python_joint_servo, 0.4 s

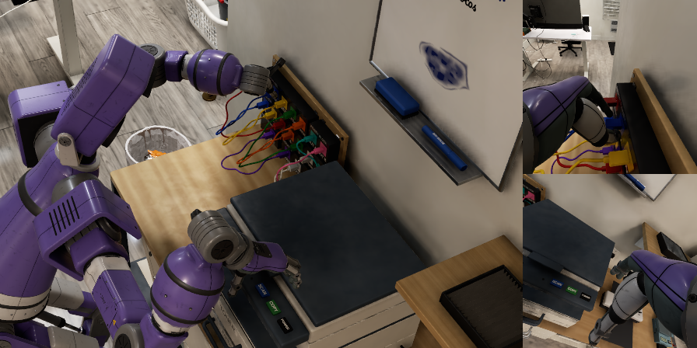R joints 63 88 29 99 -89 115 -172, 341 -481 459, 0 0 -100, 100 0 0, 96, tips 15 -12 123, 21 106 124, 4 106 125, -13 107 122. L joints 120 31 -84 75 42 -106 153, 688 273 250, 59 8 -81, 24 -97 9, 14, tips 15 -26 124, 15 -67 126, 7 -44 74, -10 -40 66. Torso joints 362. Base. Camera -61 -1308 1675, 30 64 -71, 92 -38 4
right.servo_j([1.103, 1.531, 0.514, 1.720, -1.545, 2.000, -2.998])
right.gripper.move(0.096)
right.move_thumb(0.015, -0.012, 0.123)
right.move_index(0.021, 0.106, 0.124)
right.move_middle(0.004, 0.106, 0.125)
right.move_ring(-0.013, 0.107, 0.122)
left.servo_j([2.097, 0.548, -1.463, 1.313, 0.735, -1.846, 2.669])
left.gripper.move(0.014)
left.move_thumb(0.015, -0.026, 0.124)
left.move_index(0.015, -0.067, 0.126)
left.move_middle(0.007, -0.044, 0.074)
left.move_ring(-0.010, -0.040, 0.066)
torso.move(0.362)
base.move(0.000, 0.000, 0.000)

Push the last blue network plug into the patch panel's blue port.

right.servo_j([1.104, 1.528, 0.514, 1.723, -1.548, 2.002, -2.997])
left.servo_j([2.157, 0.730, -1.439, 1.611, 0.848, -1.847, 2.456])
left.gripper.move(0.029)
left.move_thumb(0.015, -0.016, 0.124)
left.move_index(0.015, -0.077, 0.126)
left.move_ring(-0.010, -0.041, 0.065)
base.move(0.000, 0.000, -0.001)
